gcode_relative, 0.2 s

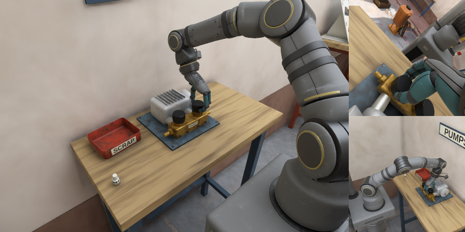R 468 -72 909, 14 0 -99, -99 0 -14, 35, tips 12 15 104, 18 63 105, 3 63 105. Base. Camera 15 385 1325, 64 -50 -59, -62 -78 -1

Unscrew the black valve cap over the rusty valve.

G91 G1 X0.0 Y0.0 Z-0.9 A0.0 B0.1 C-1.7 S20.4
M100 (thumb) 0.2 -5.2 1.0
M100 (index) 0.4 3.2 0.6
M100 (middle) -0.4 1.7 0.2
